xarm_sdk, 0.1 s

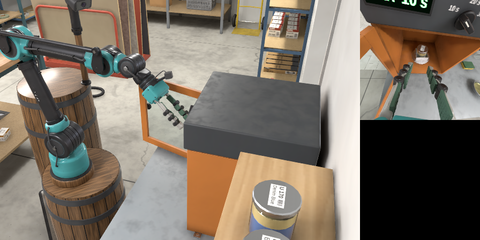R 641 322 1183, 62 44 -65, 57 -82 0, 41. Camera 1554 -139 1860, -75 37 -55, 45 89 -1
arm.set_servo_cartesian([640.9, 321.7, 1183.2, -179.8, -49.5, 34.9])
arm.set_gripper_position(298)

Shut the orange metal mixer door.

arm.set_servo_cartesian([593.0, 318.4, 1225.2, -179.4, -47.3, 32.4])
arm.set_gripper_position(210)
